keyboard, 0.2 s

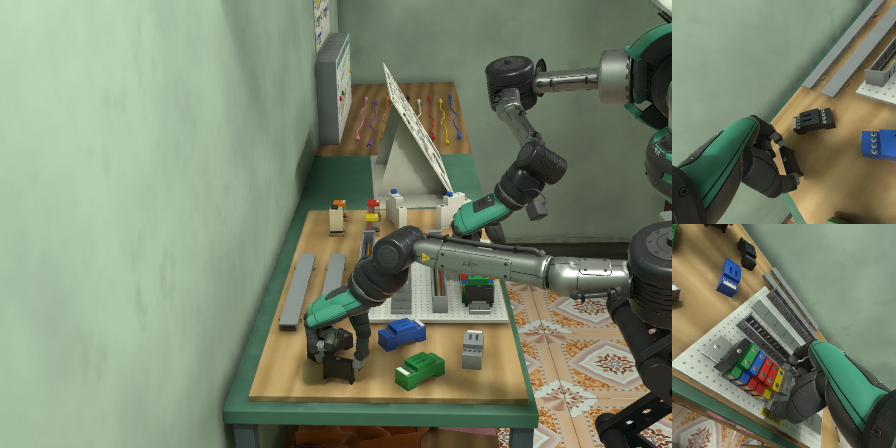R 217 598 1264, 2 97 22, -100 0 9, 32, tips 15 14 124, 15 77 125, 7 45 63, -10 42 56, -22 41 51. L -25 615 994, 0 100 0, 92 0 -40, 28, tips 15 -17 125, 15 -76 126, 6 -44 74, -10 -40 66, -21 -39 60. Base. Camera 664, -2 38 93, 100 5 0

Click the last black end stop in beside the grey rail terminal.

R> d1 f3 x15 L> d1 f1 x17 thumb 2 -15 -4 index 2 15 -5 middle 0 0 -2 ring 0 1 -3 little 1 0 -2
